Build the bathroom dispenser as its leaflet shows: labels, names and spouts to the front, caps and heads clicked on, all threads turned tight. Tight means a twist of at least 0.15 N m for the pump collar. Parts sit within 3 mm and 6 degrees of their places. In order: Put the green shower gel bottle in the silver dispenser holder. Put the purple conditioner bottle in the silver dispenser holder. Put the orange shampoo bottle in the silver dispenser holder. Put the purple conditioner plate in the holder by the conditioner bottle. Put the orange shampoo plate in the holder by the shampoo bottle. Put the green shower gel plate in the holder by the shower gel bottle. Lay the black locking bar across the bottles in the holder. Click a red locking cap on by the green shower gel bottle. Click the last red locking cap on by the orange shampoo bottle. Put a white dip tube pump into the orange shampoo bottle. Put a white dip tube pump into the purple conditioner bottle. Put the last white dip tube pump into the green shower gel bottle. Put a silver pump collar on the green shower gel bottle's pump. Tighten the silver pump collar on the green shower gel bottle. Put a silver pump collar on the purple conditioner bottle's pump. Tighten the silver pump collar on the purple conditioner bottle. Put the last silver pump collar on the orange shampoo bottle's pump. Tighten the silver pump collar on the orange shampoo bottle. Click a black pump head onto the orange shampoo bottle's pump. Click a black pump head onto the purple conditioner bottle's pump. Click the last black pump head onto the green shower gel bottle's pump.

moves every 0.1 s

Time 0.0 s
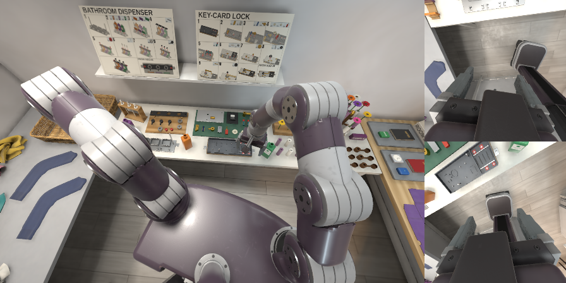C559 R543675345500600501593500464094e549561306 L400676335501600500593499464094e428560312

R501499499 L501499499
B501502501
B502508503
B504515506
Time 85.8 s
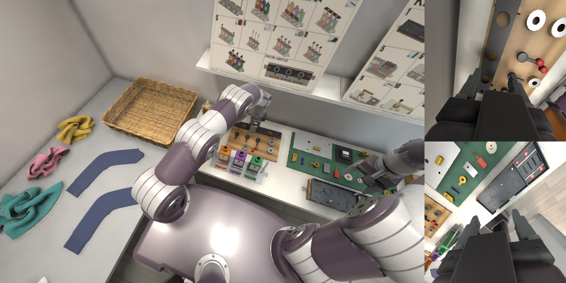C559 R632654301500600501560501420074e594546272 L555691390503599510475511404063e517593339

L503513521504512500500
L501506510502506499500
L501502503502502499500
hold
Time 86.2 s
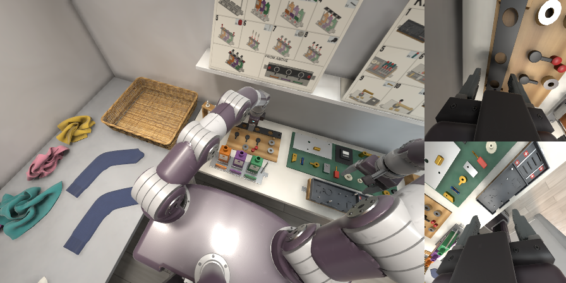C559 R632654301500600501560501420074e594546272 L556694394504599512467513406063e517600341

hold
L499500499
hold
hold
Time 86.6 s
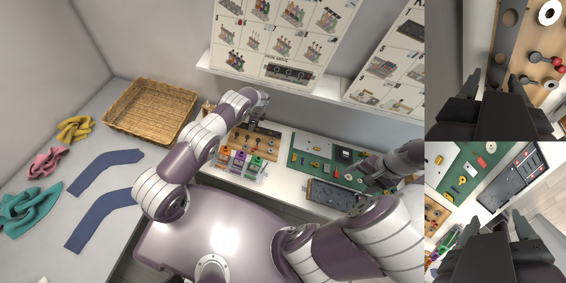C559 R632654301500600501560501420074e594546272 L556694394505599513468513406063e517600340

hold
L498504499496500501500
L497510498493500503500
L497512498494500502500
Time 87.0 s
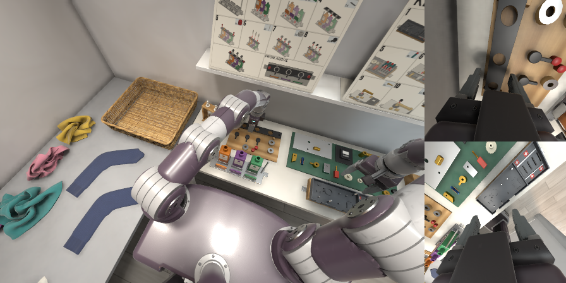C559 R632654301500600501560501420074e594546272 L555697394502600506467507406063e517605341

L497511499497500501500
L498509499
L498507499
L499504499
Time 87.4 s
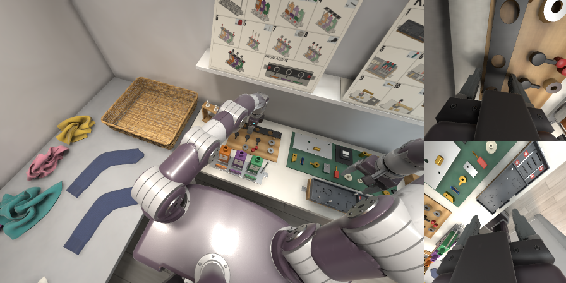C559 R632654301500600501560501420074e594546272 L555700393501600504467505406063e516611342

hold
hold
L498499499500500500467
hold
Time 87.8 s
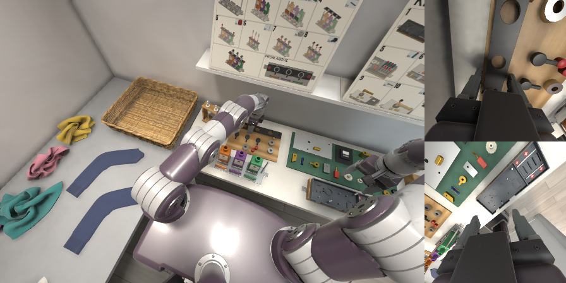C559 R632654301500600501560501420074e594546272 L555701393501600505467505406043e516612342

hold
hold
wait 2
L499492500503500498500
L499484500506500497500
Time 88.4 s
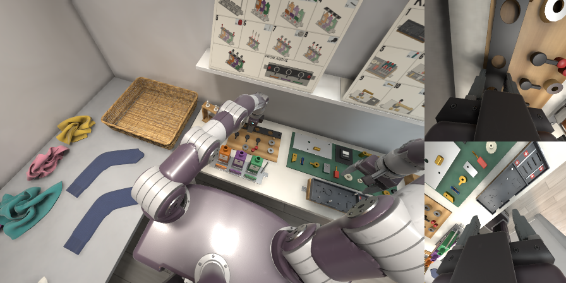C559 R632654301500600501560501420074e594546272 L555700393502600506467506406041e516610342

L496476490506500498500
L491473478504501499500
L486470467
L483470461
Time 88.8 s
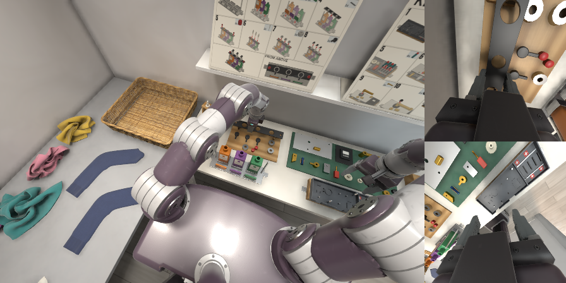C559 R632654301500600501560501420074e594546272 L552690386505599513467514407041e516588337

L481470460
L481470461498500501500
L478469462496501501500
L476469463495501502500
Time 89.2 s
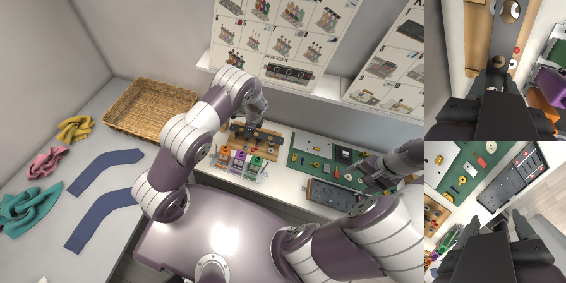C559 R632654301500600501560501420074e594546272 L544678370505599512466513407041e512568329

L475469464494501503500
L474470463494501503500
L472476461495501502500
L471483460
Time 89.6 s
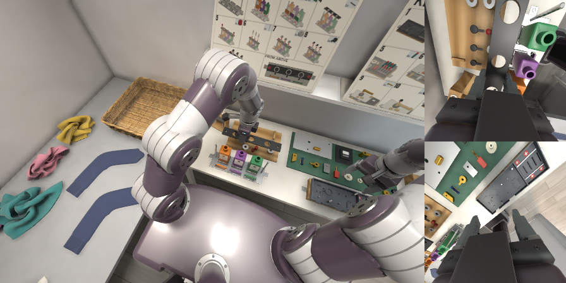C559 R632654301500600501560501420074e594546272 L534666355502600506465506407041e504554320

L472491462498501501500
L475497466
L483505478
L492510490
